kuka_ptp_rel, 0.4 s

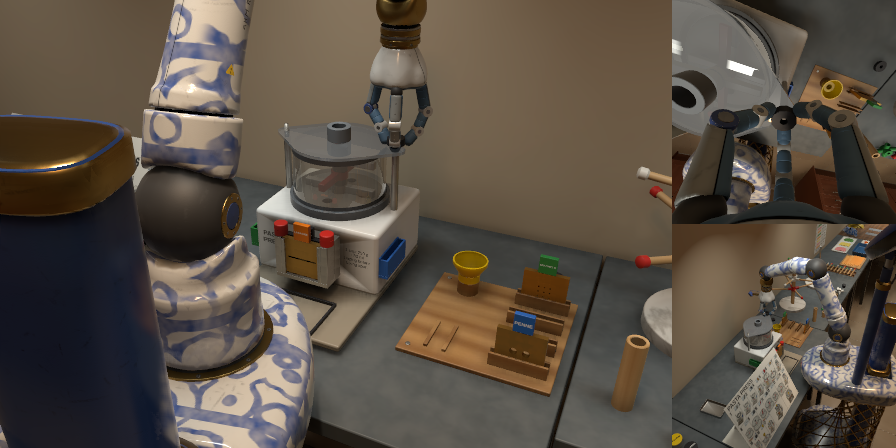R joints 6 21 -20 99 8 62 88, 477 -162 262, 0 1 -100, -43 -90 -1, 23, tips 0 -19 146, 17 10 146, -18 10 146. Torso joints 572. Base. Camera -509 -299 654, 85 21 -48, 23 -97 -2

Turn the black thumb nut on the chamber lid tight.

PTP_REL {A1 -6.99, A2 0.77, A3 -8.98, A4 0.63, A5 3.86, A6 -0.12, A7 44.23}
GRIP(8.8)
